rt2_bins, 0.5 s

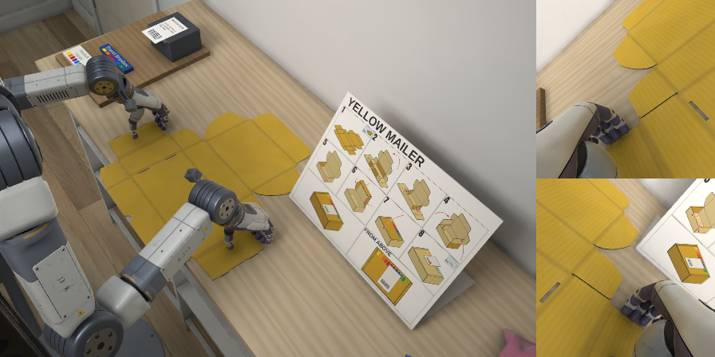R 438 -219 879, -16 0 -99, 99 0 -16, 54, tips 15 13 125, 21 82 125, 4 81 125, -12 82 122, -27 84 109. L 434 212 880, -16 0 -99, -99 0 16, 65, tips 15 -8 125, 21 -87 125, 4 -87 125, -12 -87 122, -28 -89 109. Base. Camera 72 -798 1907, 38 51 -77, 80 -60 0

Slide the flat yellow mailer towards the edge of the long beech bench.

0 95 129 128 129 128 134 116 128 128 128 128 128 128 128 128 128 128 128 128 128 128 128 85 129 128 128 128 135 88 128 128 128 128 129 128 128 129 128 128 128 128 128 128 128 128 128 128
